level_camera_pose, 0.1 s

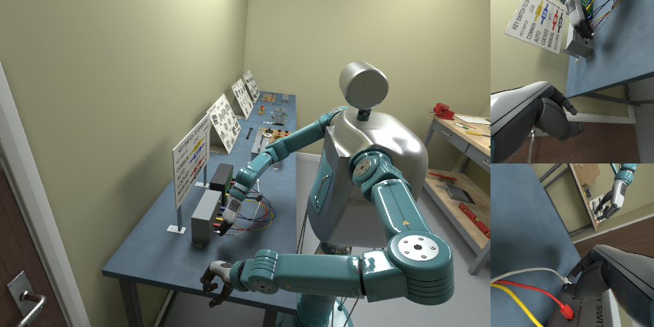R -34 712 760, -38 93 1, -19 -7 -98, 1, tips 15 35 124, 16 57 125, 7 44 65. L -43 637 439, -39 90 -19, 57 7 -82, 9, tips 15 -29 124, 16 -65 125, 6 -43 74. Base. Camera 770, 4 48 88, 100 -8 0
R492678440462593501481493402001t500500500i500500500m500500500 L489659360461590481557507418009t500500500i500500500m500500500 B500500500

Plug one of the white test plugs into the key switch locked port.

R490678440465594501479493402000t501505499i500495499 L489659360461590481557507418010t500501500
